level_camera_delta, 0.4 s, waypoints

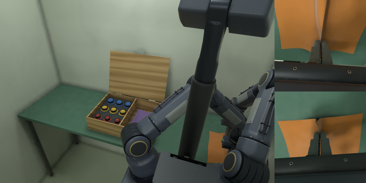R 551 802 783, 0 100 0, 94 0 -33, 2. L 488 802 616, 0 100 0, 94 0 -33, 2. Base. Camera 846, 0 54 84, 100 0 0

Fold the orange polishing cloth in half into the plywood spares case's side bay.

R498445503500500500498 L498446500500500500498 B500500500
